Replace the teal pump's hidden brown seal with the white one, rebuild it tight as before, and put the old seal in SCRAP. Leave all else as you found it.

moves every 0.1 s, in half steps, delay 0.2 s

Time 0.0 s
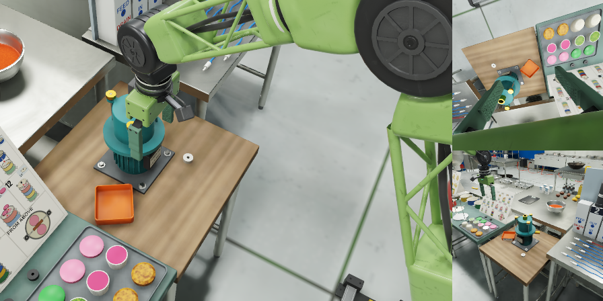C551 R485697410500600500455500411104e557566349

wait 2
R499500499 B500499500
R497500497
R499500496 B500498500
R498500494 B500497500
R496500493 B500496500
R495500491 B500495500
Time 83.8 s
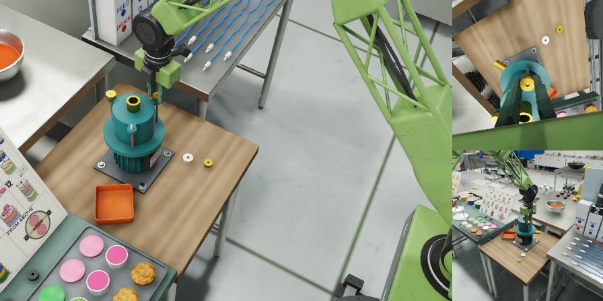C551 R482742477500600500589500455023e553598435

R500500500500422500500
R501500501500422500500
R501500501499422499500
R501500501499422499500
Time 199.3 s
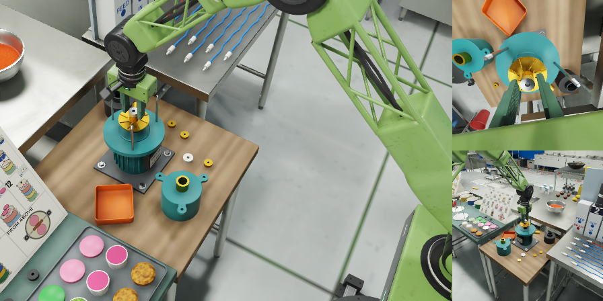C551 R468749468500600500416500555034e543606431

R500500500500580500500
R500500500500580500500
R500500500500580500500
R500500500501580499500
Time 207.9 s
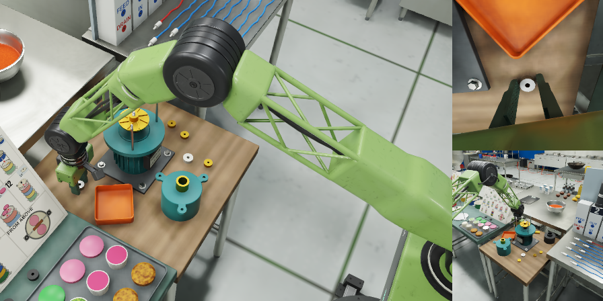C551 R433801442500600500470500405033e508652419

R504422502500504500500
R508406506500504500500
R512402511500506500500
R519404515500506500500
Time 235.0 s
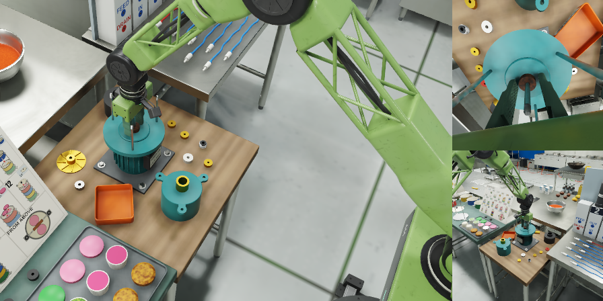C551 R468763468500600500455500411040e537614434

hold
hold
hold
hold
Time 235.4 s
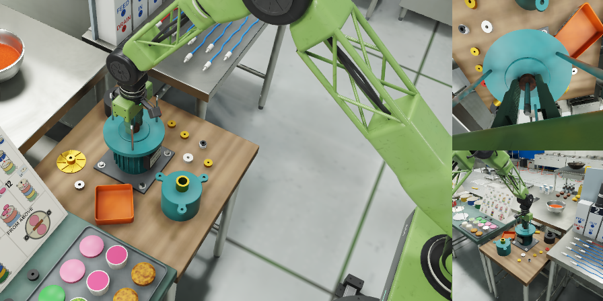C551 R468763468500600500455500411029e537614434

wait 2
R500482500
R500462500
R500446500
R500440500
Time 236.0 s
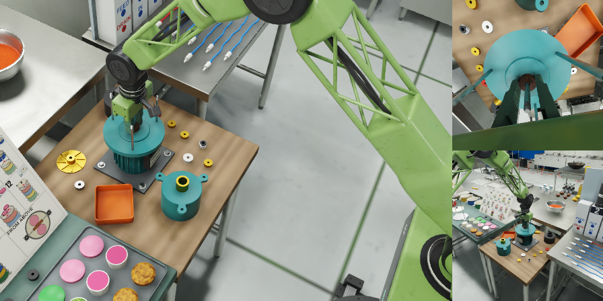C551 R468760468500600500455500411029e538612433

R500434500
R501434499
R500444500
R500458500
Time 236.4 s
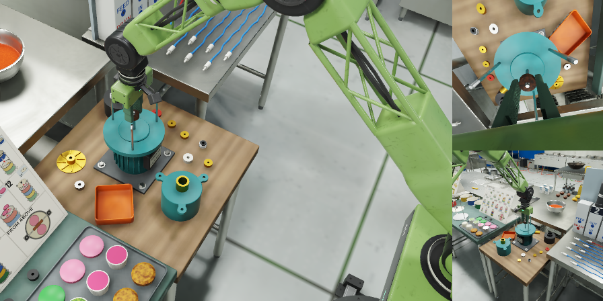C551 R468748468500600500455500411029e543605430

R500474500
R500492500
hold
hold
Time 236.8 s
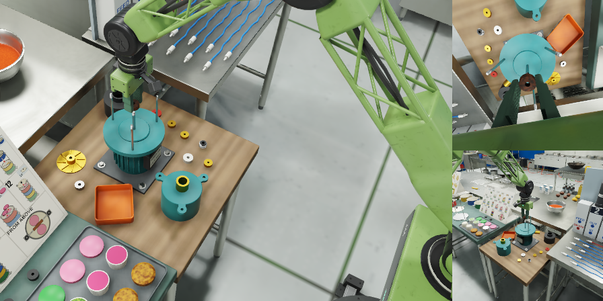C551 R468741468500600500455500411029e545602429

hold
R498482489
R495466473
R489460446
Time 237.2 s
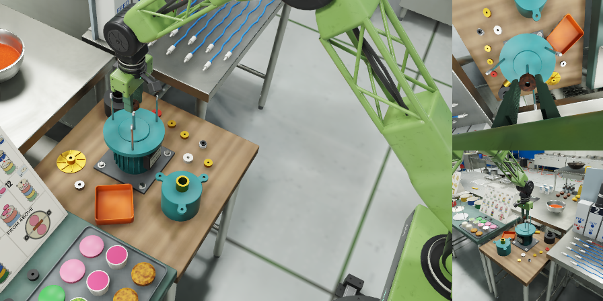C551 R468740467500600500455500411029e546601428

R483470421
R479496407
R479526407
R481558418
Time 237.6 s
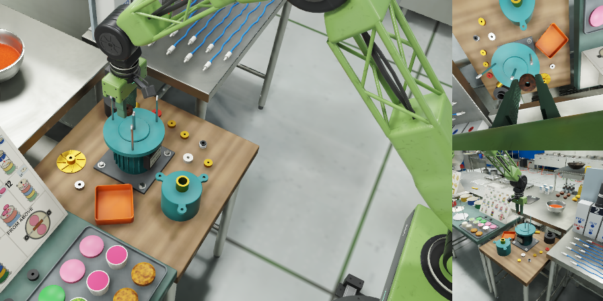C551 R464734451500600500455500411029e546597418

R486574433
R489588448
R491594460
R492600467
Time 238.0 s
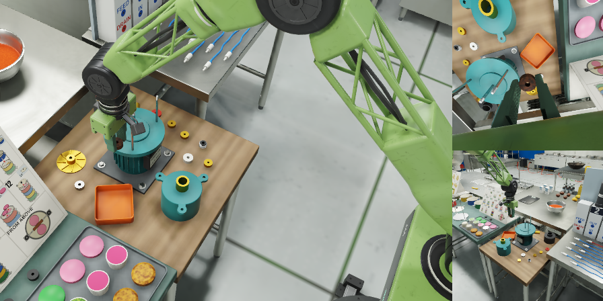C551 R461750436501600500455500411029e537603412

R494602476
R495602483
R497602487
R499600490
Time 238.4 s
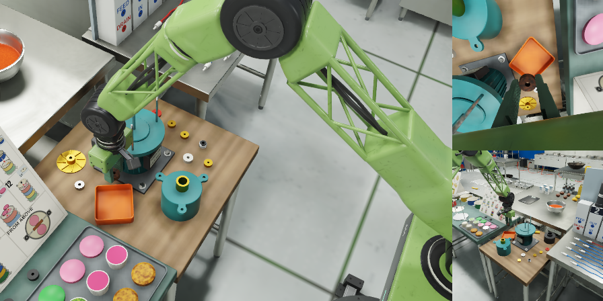C551 R459773430501600500455500411029e526617411

R500594494
R500576497
R499558499
R500536500
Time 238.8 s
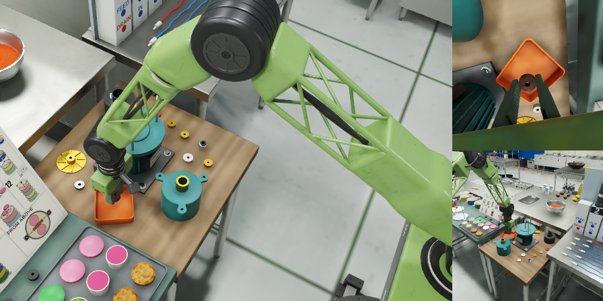C551 R459793429501600500455500411029e517631413

R500522500
R500514500
R500510500
hold
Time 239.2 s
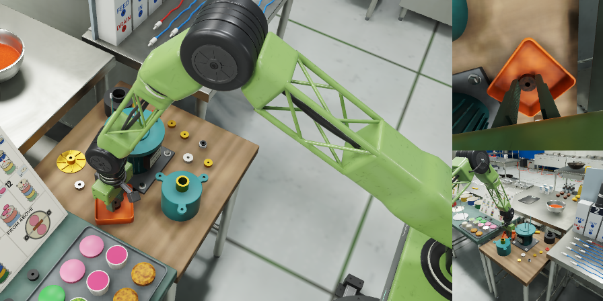C551 R459799429500600500455500411029e514635413

hold
R500504500500500500510
R500504500501500501508
hold
hold
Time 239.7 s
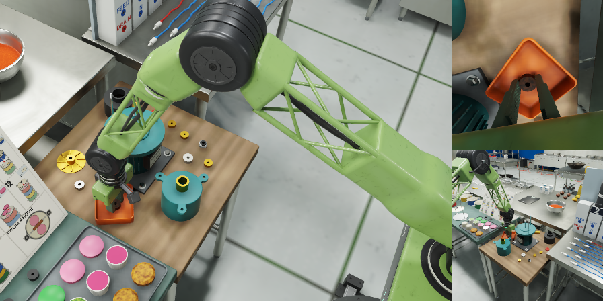C551 R459800429500600500455500411034e514636413

R500490500499496499500
R500476500499492499500
R507452502500490500503
R521428503500488500500
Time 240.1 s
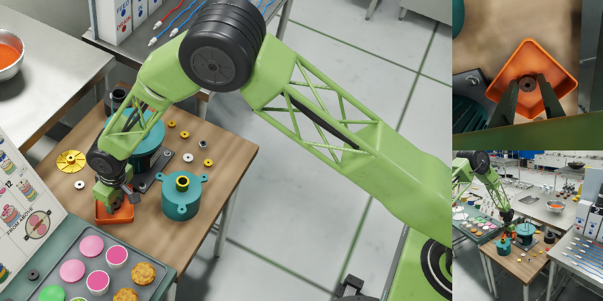C551 R459798429500600500457500410037e515634413

R542418508500486500500
R560424516500486500500
R572436527500488500500
R581444537500488500500
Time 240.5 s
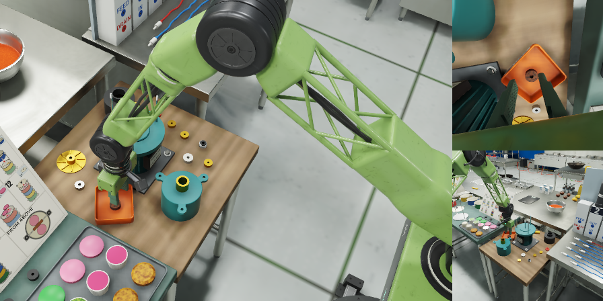C551 R466783430500600500466500406040e525619413

R584456546499486499500
R582468556499486499500
R577482565501486499500
R572492572501486499500
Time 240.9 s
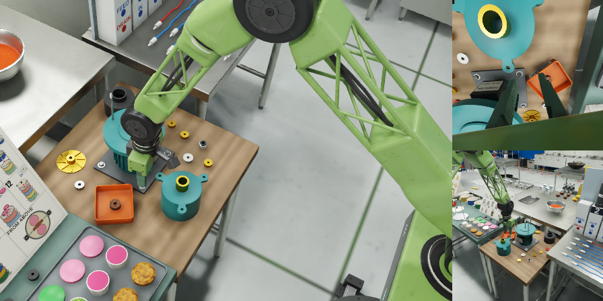C551 R483772439500600500476499403040e537606421

R565506579500488500500
R556520584500488500500
R546538582500486497500
R534556577500486497500
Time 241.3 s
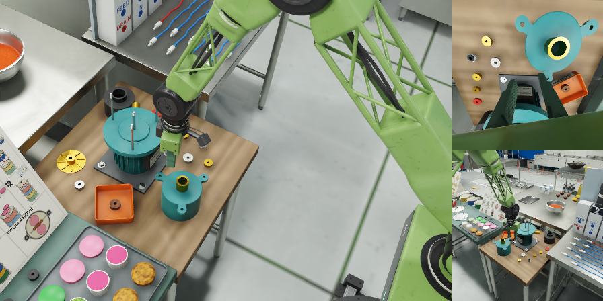C551 R499771455499600500485500401040e545605434

R523568565500488500500
R514572546501488501500
R507566526501486501500
R501550510500486500500
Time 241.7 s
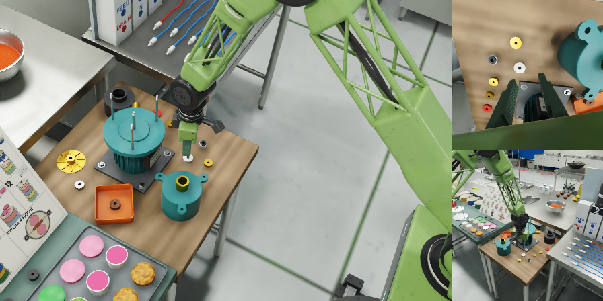C551 R506784471500600500496500400040e543616448

R500530503500490500500
R500516500501492499500
R500506500
R500502500
